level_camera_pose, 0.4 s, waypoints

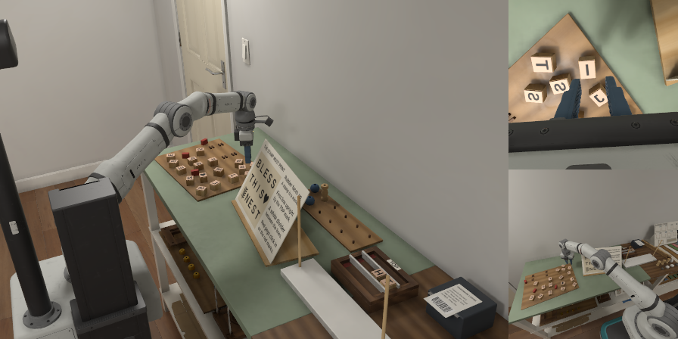R -69 876 1785, 1 100 -1, -2 -1 -100, 31. Base. Camera 978, -2 46 89, 100 5 0
R483719696501600499498499400031 B500500500

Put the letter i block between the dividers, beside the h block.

R483727698501600500498500400031
